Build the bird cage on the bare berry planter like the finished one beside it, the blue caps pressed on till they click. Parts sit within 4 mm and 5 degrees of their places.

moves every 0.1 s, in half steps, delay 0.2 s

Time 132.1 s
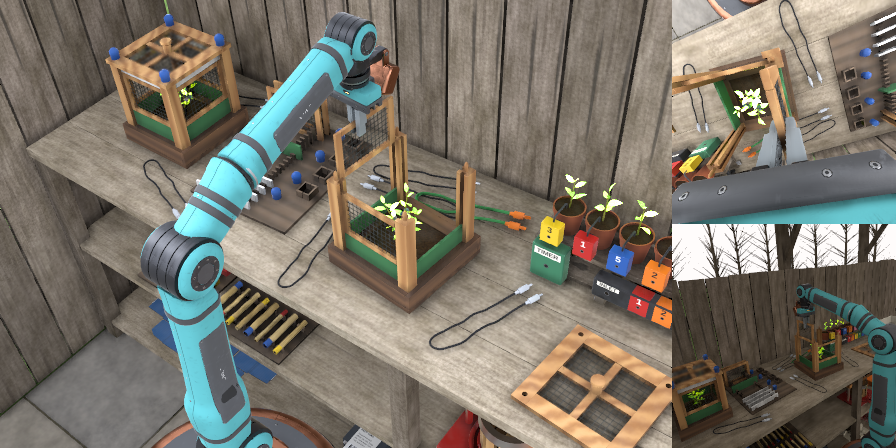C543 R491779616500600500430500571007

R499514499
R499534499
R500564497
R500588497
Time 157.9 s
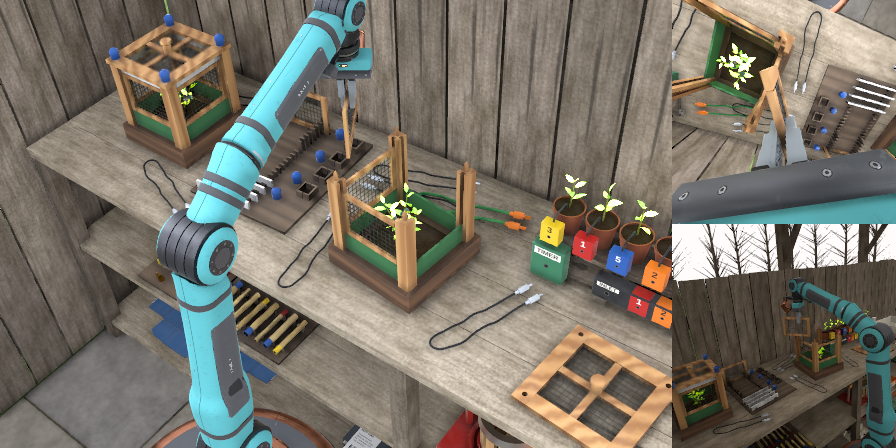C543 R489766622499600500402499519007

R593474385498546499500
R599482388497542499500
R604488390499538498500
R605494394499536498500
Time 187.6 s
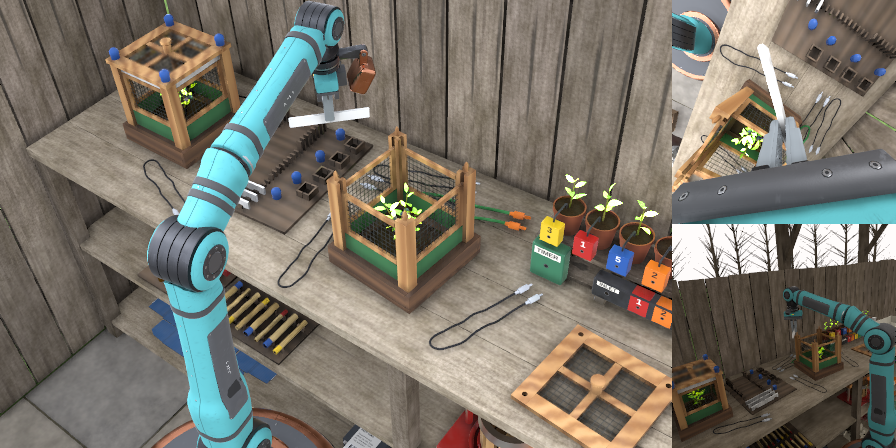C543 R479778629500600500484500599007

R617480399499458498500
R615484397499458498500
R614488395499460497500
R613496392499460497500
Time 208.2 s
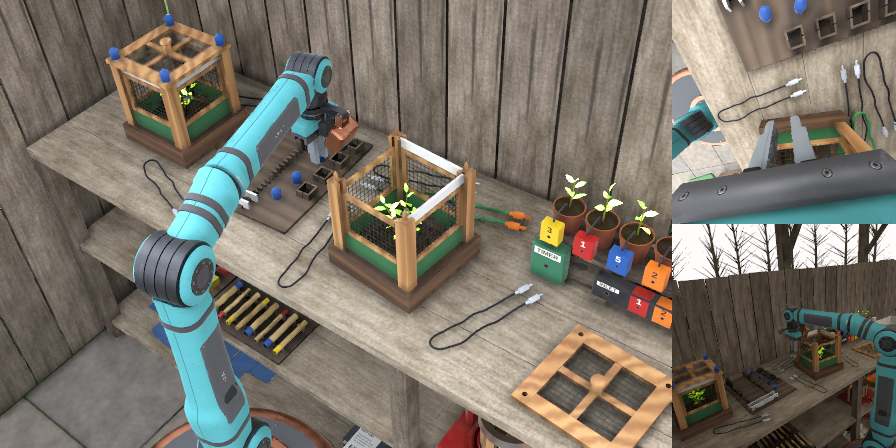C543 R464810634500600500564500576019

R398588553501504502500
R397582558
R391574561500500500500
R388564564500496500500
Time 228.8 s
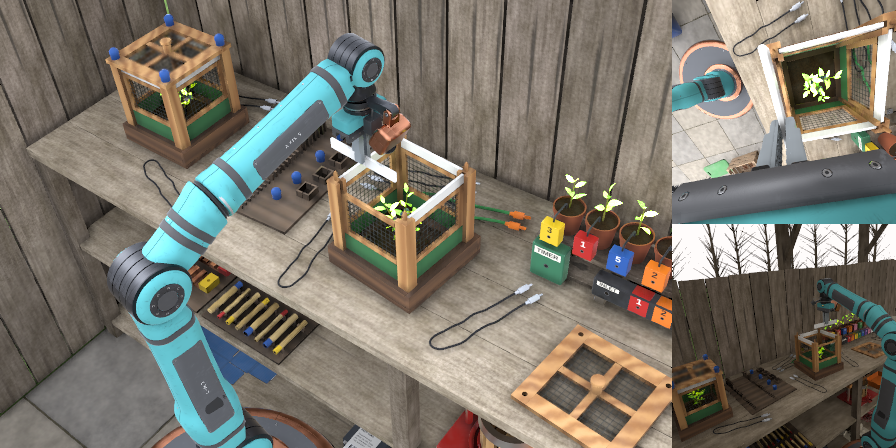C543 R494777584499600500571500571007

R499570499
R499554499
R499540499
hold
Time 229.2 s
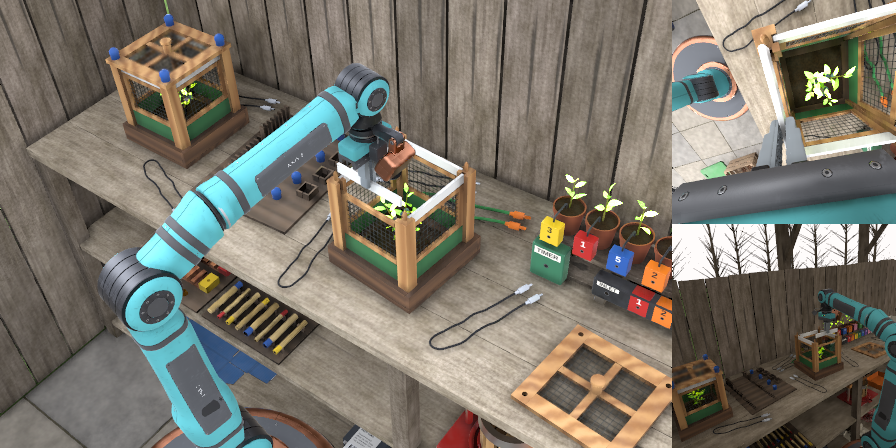C543 R495790584500600500571500571007

hold
hold
hold
hold
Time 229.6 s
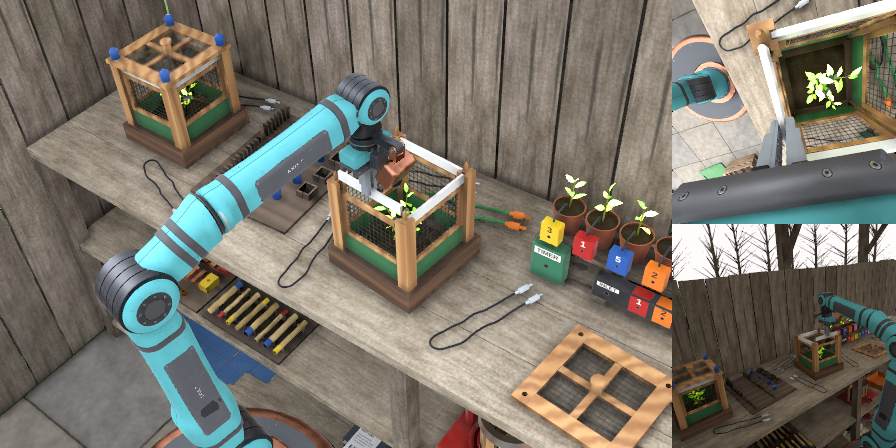C543 R495794584500600500571500571007

hold
hold
R496498499
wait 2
R497500500
R497502500
R497506500500502500500
R496508499
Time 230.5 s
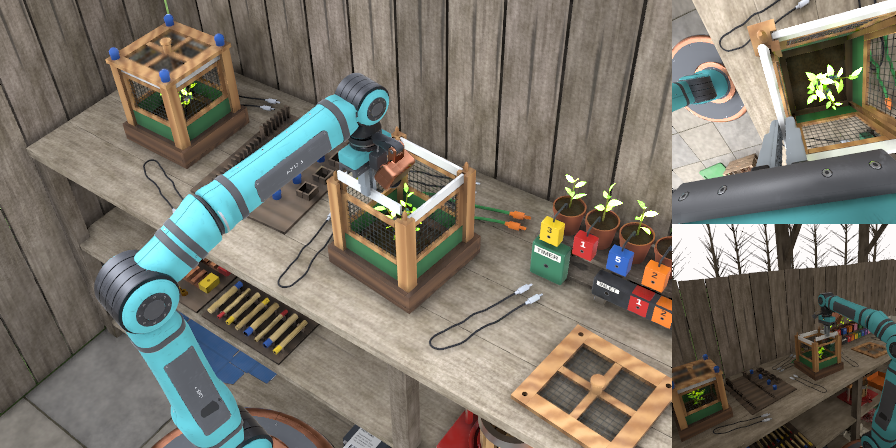C543 R494794584500600500571500571007

R496510499
R499512499
R499514499
R499514499
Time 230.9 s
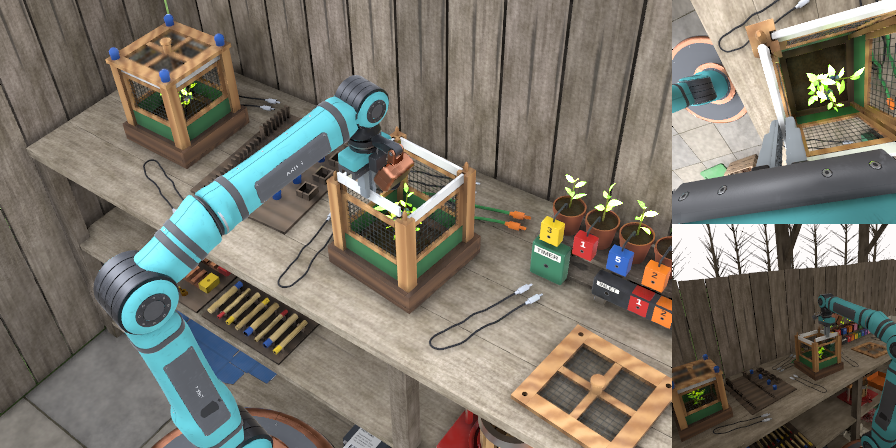C543 R494796584500600500571500570007

R499514499
R499514499
R499514499
R499514499
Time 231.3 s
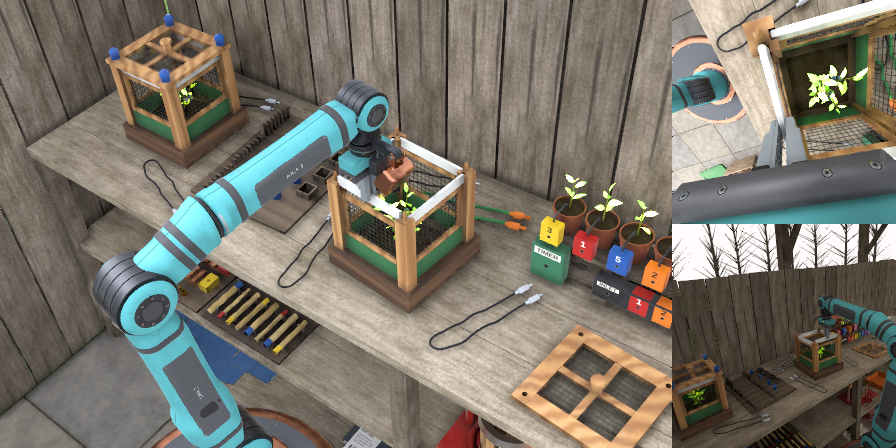C543 R494798584500600500571500570007

R499512499
R499512499
R499514499
R499512499
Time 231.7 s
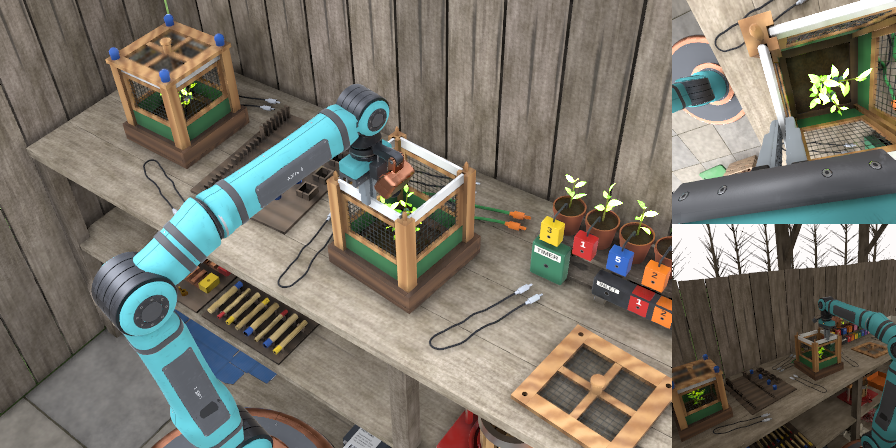C543 R494800584500600500571500570007

R499508499
hold
hold
R499502499499500499539
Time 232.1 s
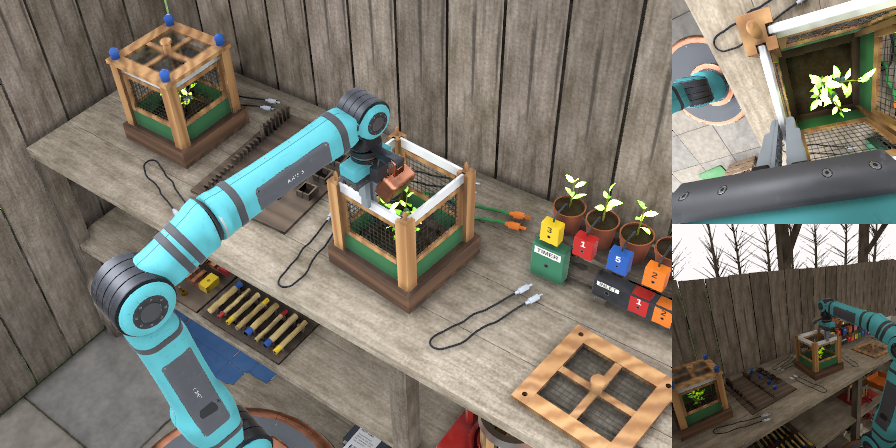C543 R494802584500600500571500570007

hold
hold
hold
R497492497
R499474499
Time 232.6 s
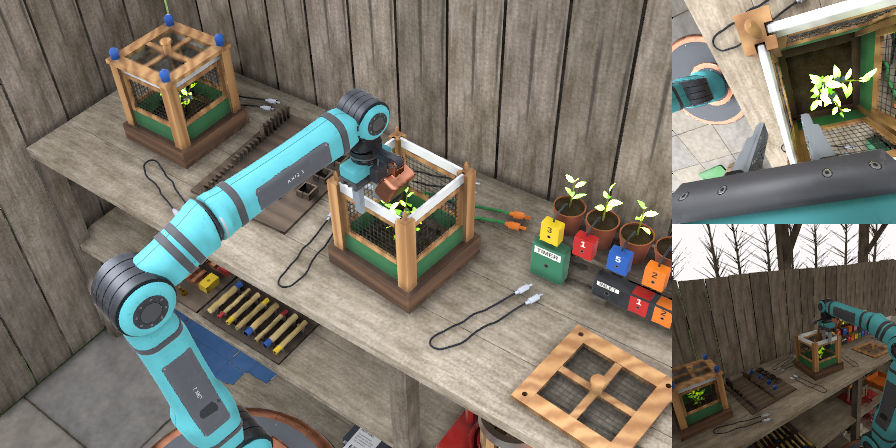C543 R494803584500600500571500570046

R499448499
R503414494
R515396484
R544404459
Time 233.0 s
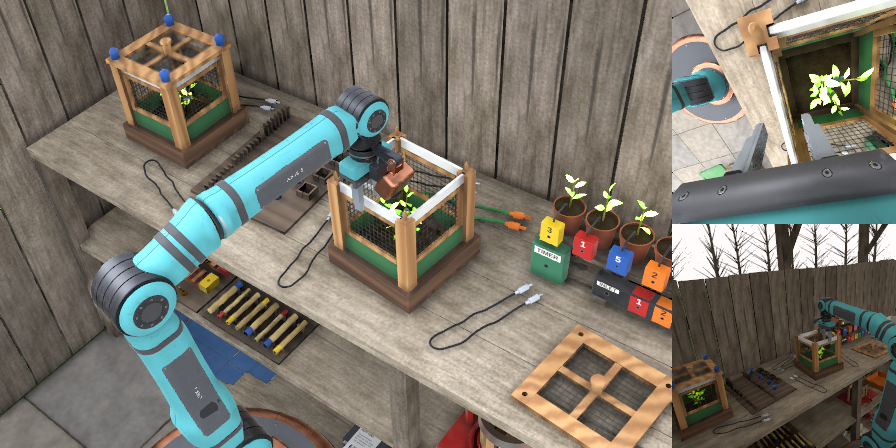C543 R494798584500600500571500570046

R575430433
R600462413
R611488402
R615510400500500500500
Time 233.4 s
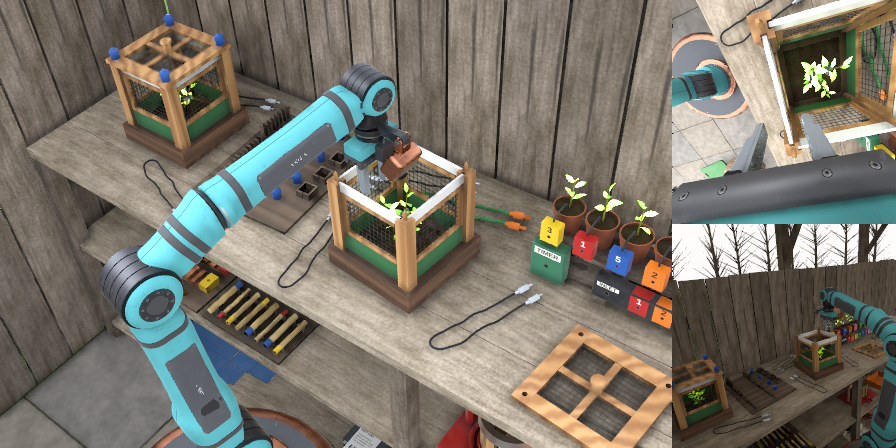C543 R501784578500600500571500570046

R615526400
R614540402
R613548403
R610556406
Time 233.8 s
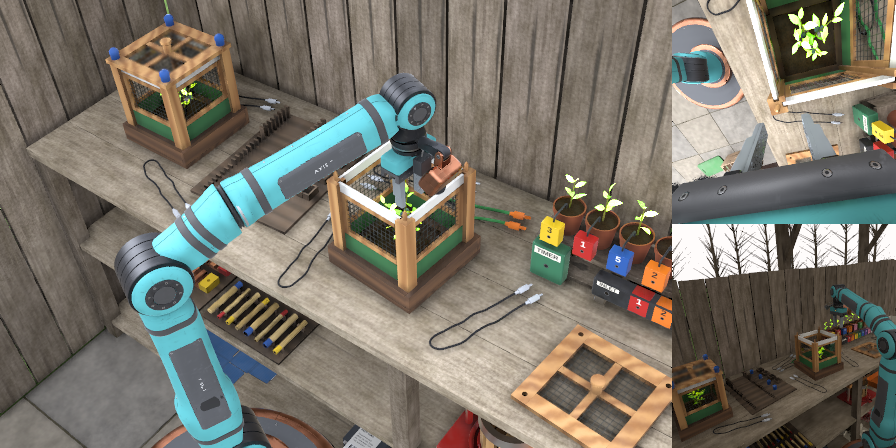C543 R520786563499600500571500570046

R608562407
R607568409
R606570410
R606574413
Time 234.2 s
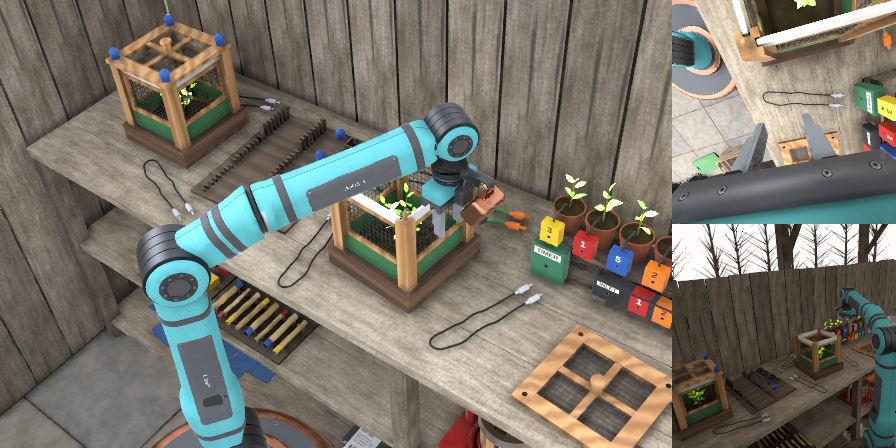C543 R537794548499600500571500570046

R604576415
R604576415
R603576413
R603574413
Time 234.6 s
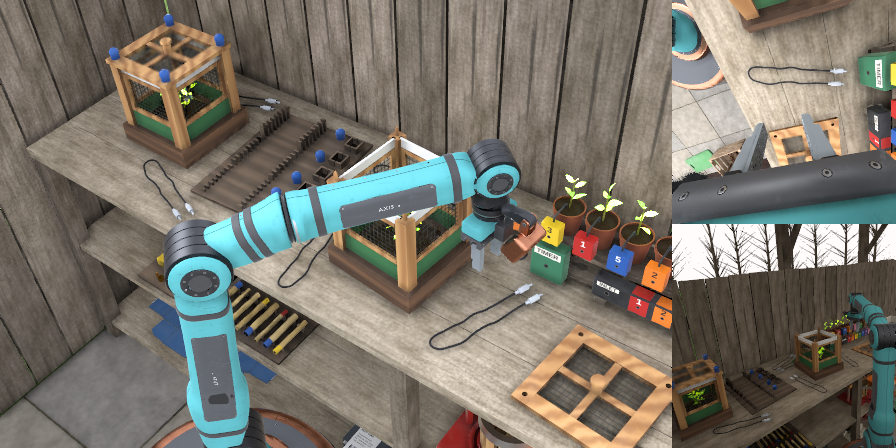C543 R554806535499600500571500570046

R604574415
R603574416
R603572416
R603572416
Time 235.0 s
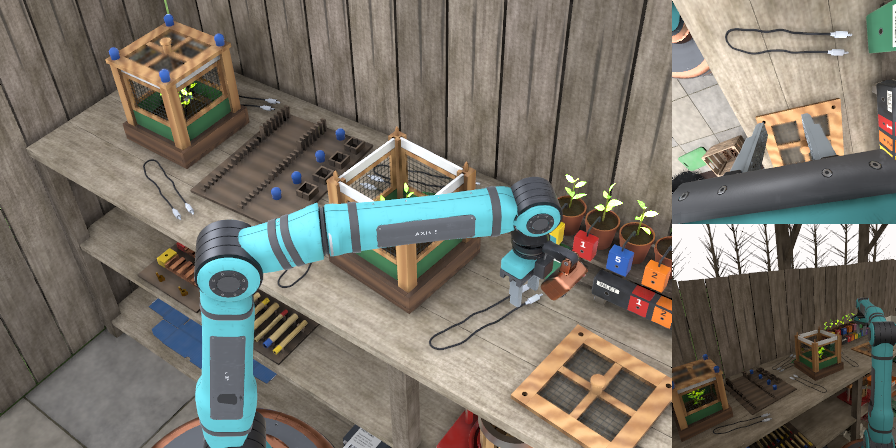C543 R571818521499600500571500570046

R604570417
R601568420
R593564426
R572554442
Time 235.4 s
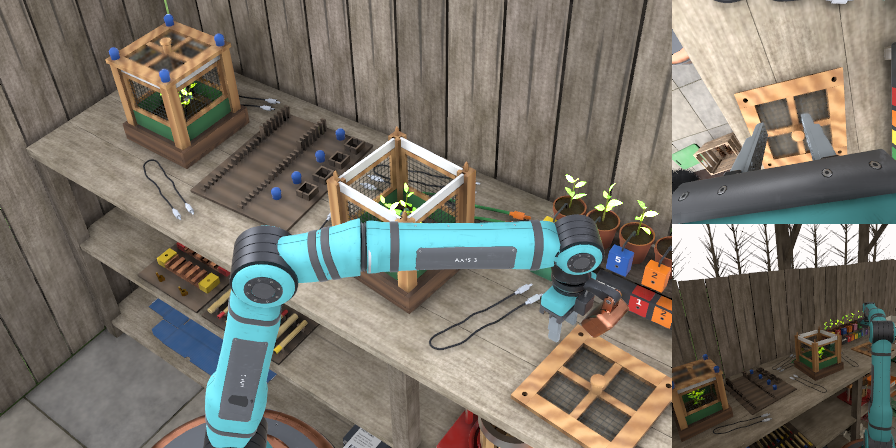C543 R588830508499600500571500570046

R551540457
R527522476
hold
R503502497
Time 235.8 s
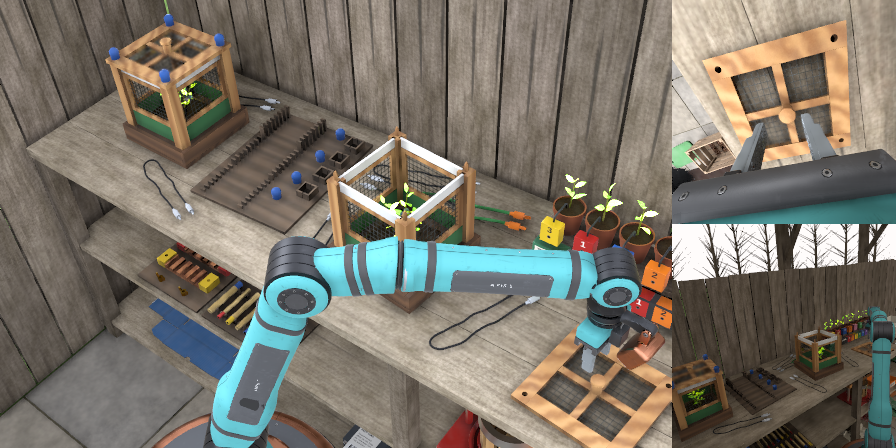C543 R600839499499600500571500570046

hold
hold
R497500500
R497510500
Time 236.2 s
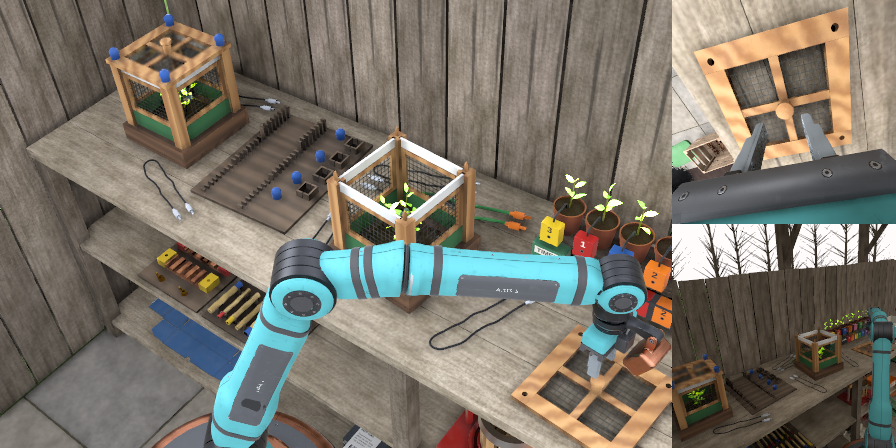C543 R601840498500600500571500570046

R499526501
R499550501
R499568501
R497572500
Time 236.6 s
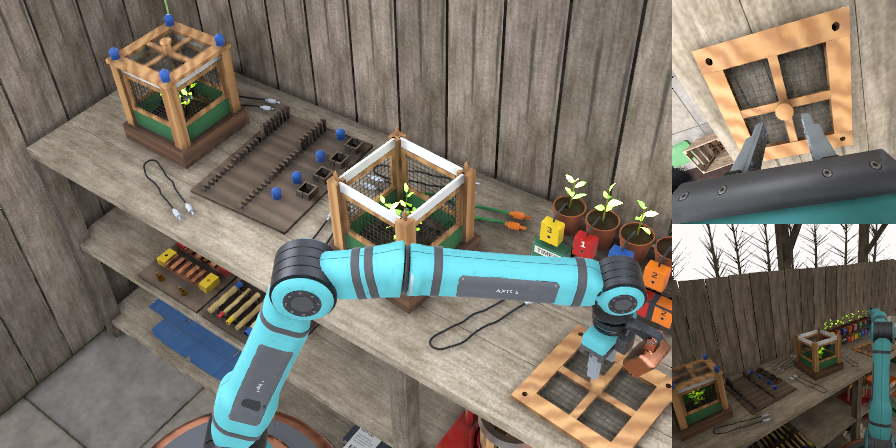C543 R601842498500600500571500570046

R497568500
R497554500
R497542500
R497524500
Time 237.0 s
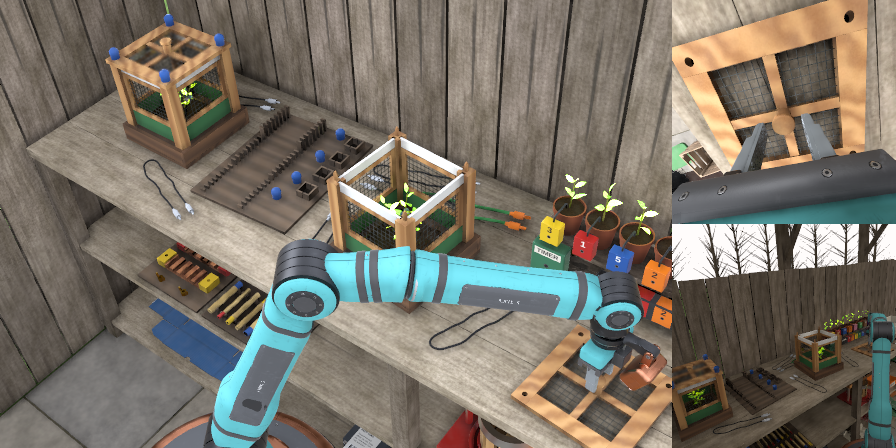C543 R601854498500600500571500570046

hold
hold
hold
R497496500
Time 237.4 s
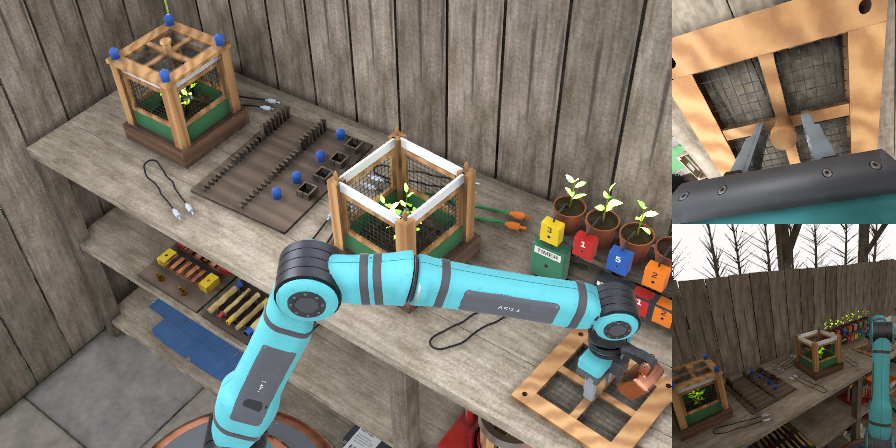C543 R601859498500600500571500570046

hold
hold
hold
R497496500
hold
hold
R497496500500500500470
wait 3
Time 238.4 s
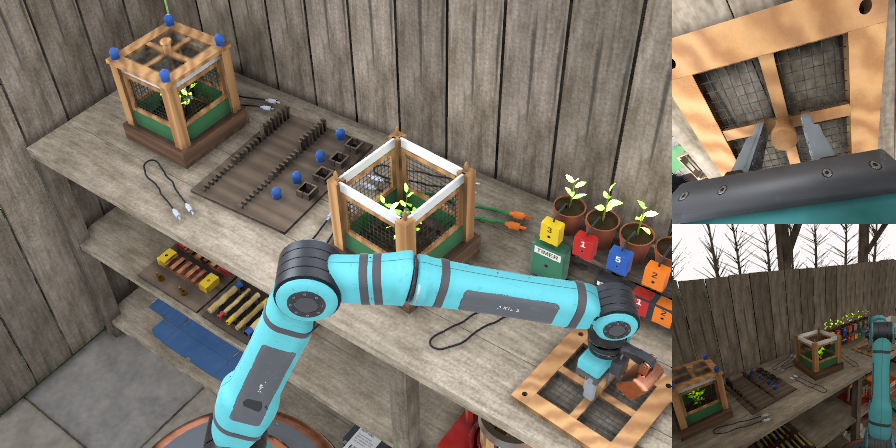C543 R601858498500600500571500570033

R497486500
R496466501
R487440513
R470416530
R454398550
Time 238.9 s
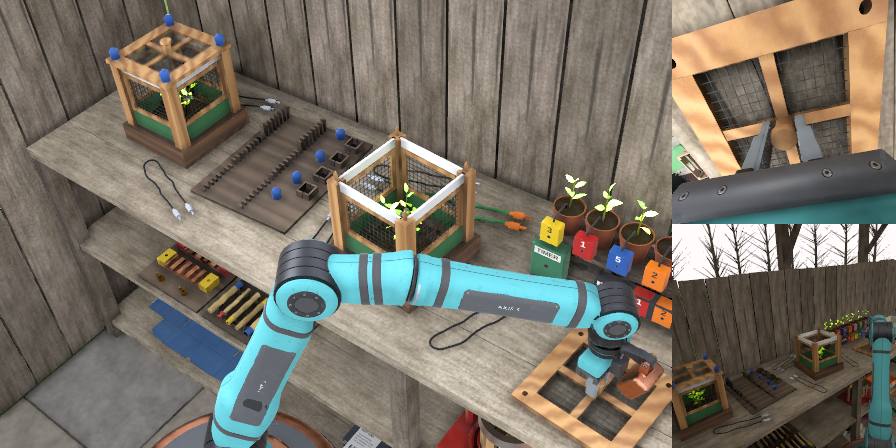C543 R601856498500600500571500570029

R442388564
R435384571
R433384574
R433384574
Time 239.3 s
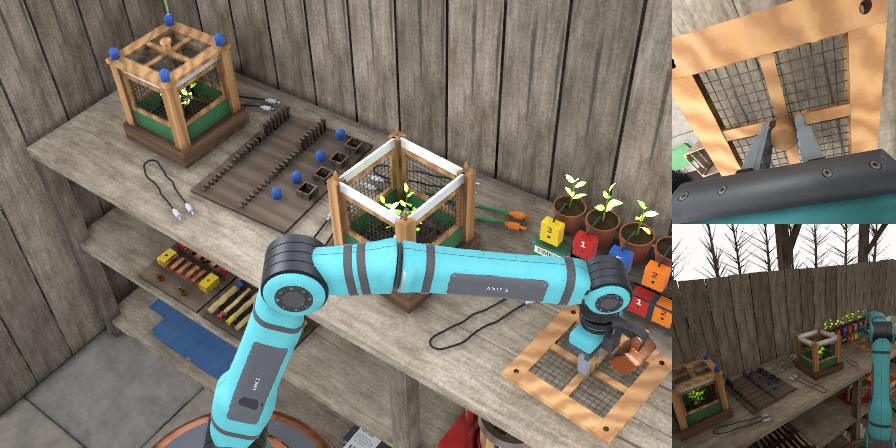C543 R596843505500600500571500570029

R433386574
R433386574
R431386575
R428388575
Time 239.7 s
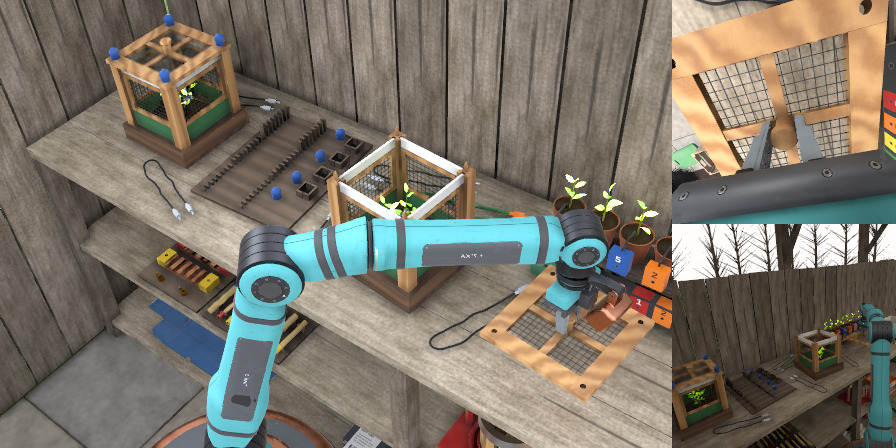C543 R584824518500600500571500570029

R428390578
R427394580
R424398583
R421402585
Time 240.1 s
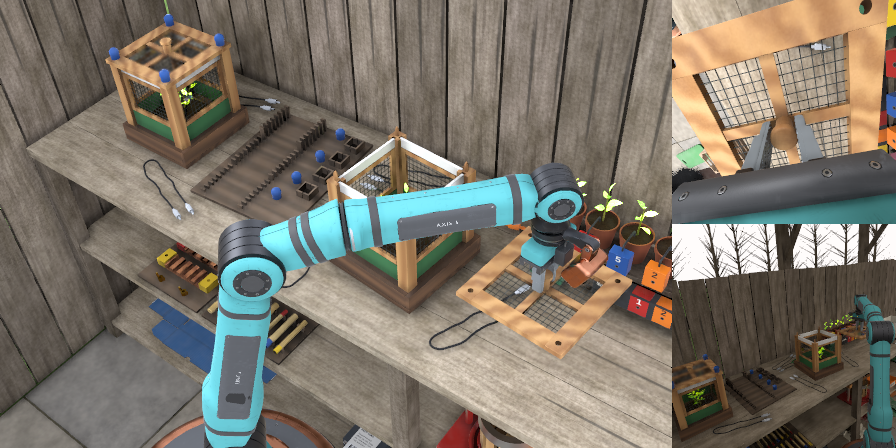C543 R573806530500600500571500570029

R419408588
R414414593
R413422597
R410434600
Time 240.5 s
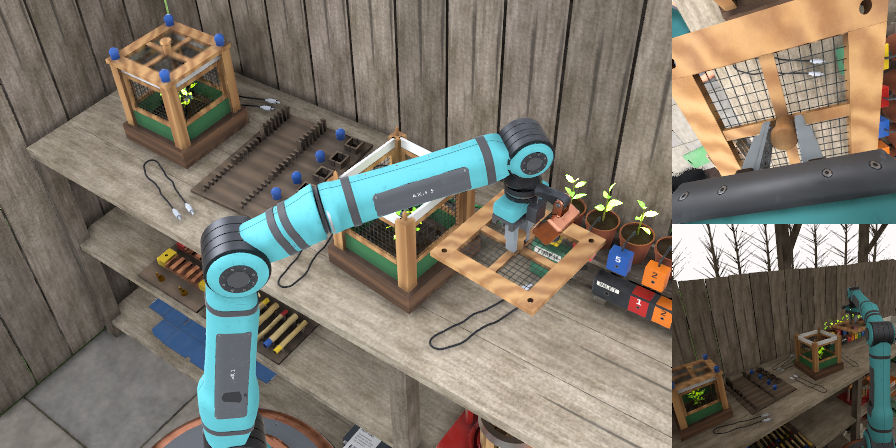C543 R563793542500600499571500570029

R406446604
R403460607
R400472610
R399482611
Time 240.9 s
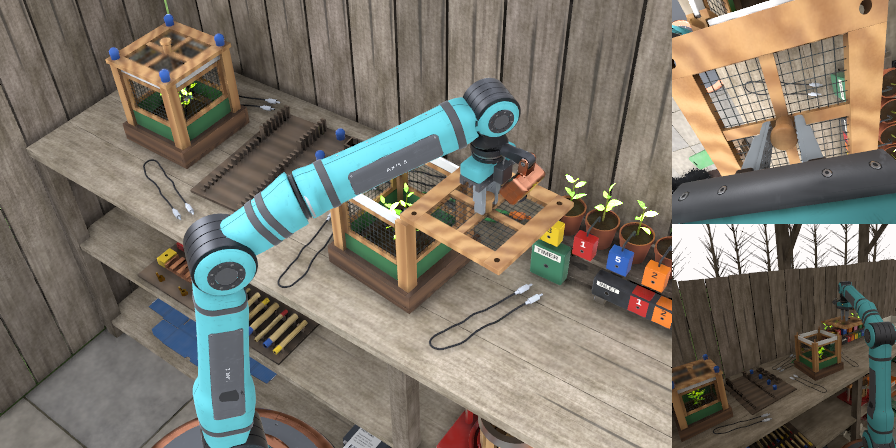C543 R548782559500600499571500570029

R400490612
R402500614
R402510614
R406522610
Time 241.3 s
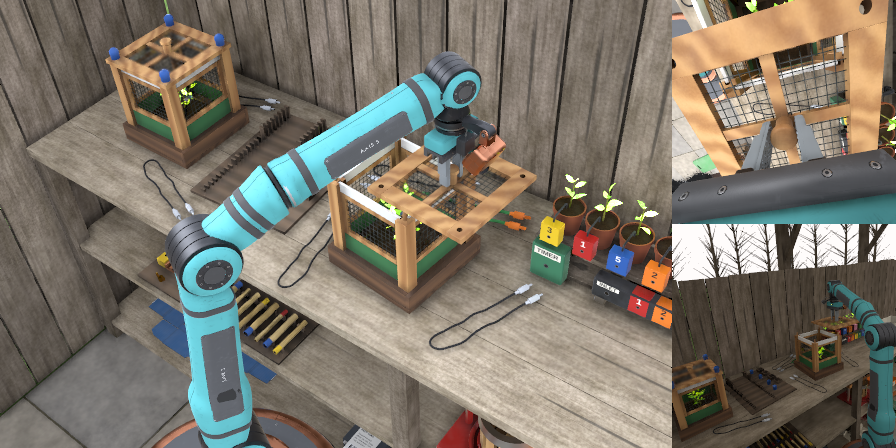C543 R532779577500600499571500570029

R412532604
R424534588
R442534567
R462526544
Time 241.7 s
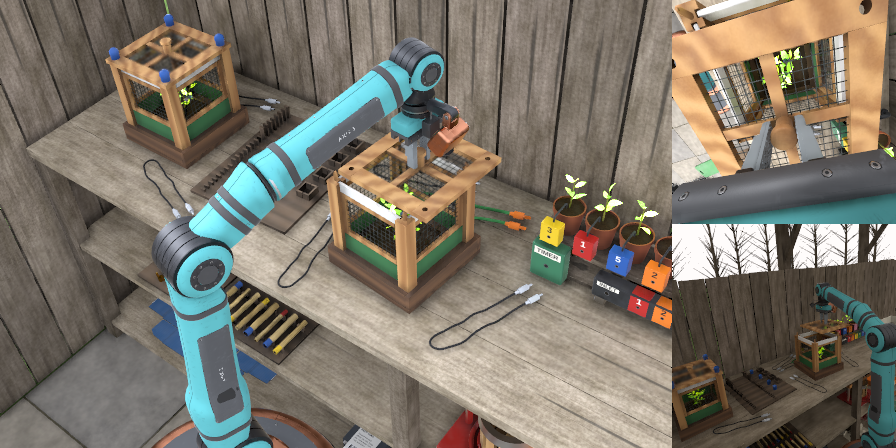C543 R519782592500600499571500570029

hold
hold
R496500501
hold
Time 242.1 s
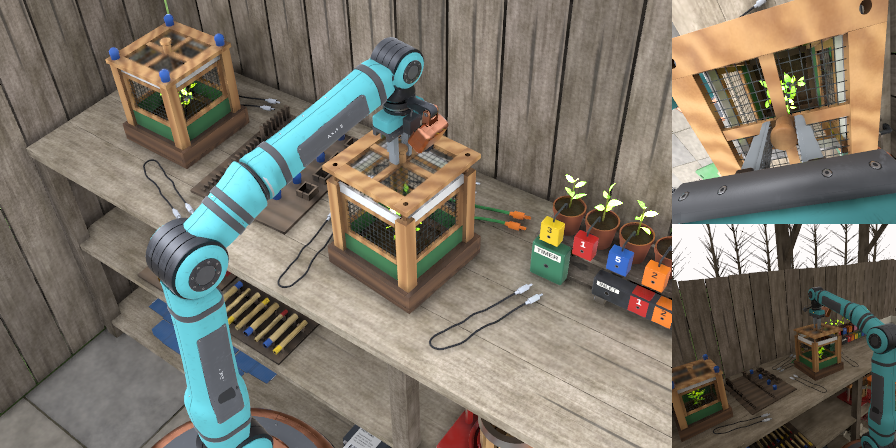C543 R512787601500600500571500570029

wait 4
R500498497
hold
hold
hold
